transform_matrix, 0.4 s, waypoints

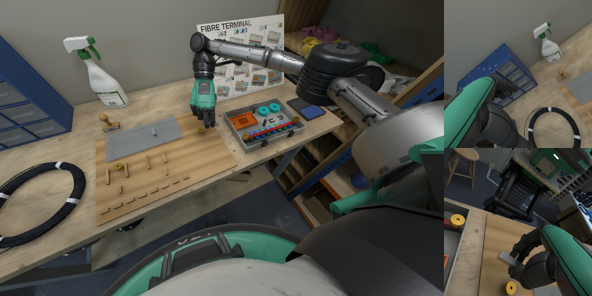R 462 -101 990, -4 2 -100, -96 29 4, 9, tips 15 35 124, 23 59 125, 7 59 125, -10 43 56, -22 42 51. L 362 378 1301, 0 -1 -100, -99 -16 0, 96, tips 15 12 123, 21 -106 124, 4 -106 125, -13 -107 122, -28 -104 102. Base. Head -18 52. Camera 95 -23 1364, 54 -19 -82, -30 -95 2
right matrix: -0.290 -0.956 -0.035 0.462 -0.957 0.290 0.025 -0.101 -0.013 0.041 -0.999 0.990; gripper: 0.009; thumb: 0.015 0.035 0.124; index: 0.023 0.059 0.125; middle: 0.007 0.059 0.125; ring: -0.010 0.043 0.056; little: -0.022 0.042 0.051
left matrix: 0.164 -0.986 0.001 0.362 -0.986 -0.164 -0.007 0.378 0.007 0.000 -1.000 1.301; gripper: 0.096; thumb: 0.015 0.012 0.123; index: 0.021 -0.106 0.124; middle: 0.004 -0.106 0.125; ring: -0.013 -0.107 0.122; little: -0.028 -0.104 0.102
base: 0.000 0.000 0.000
head: -0.307 0.907

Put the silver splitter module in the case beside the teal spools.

right matrix: -0.571 -0.819 -0.053 0.463 -0.821 0.569 0.055 -0.137 -0.015 0.075 -0.997 0.991; gripper: 0.000; thumb: 0.016 0.047 0.120; index: 0.023 0.053 0.123; middle: 0.006 0.053 0.123; little: -0.021 0.041 0.051
left matrix: 0.157 -0.988 0.007 0.362 -0.988 -0.157 -0.007 0.378 0.008 -0.006 -1.000 1.301
base: 0.000 0.000 -0.001
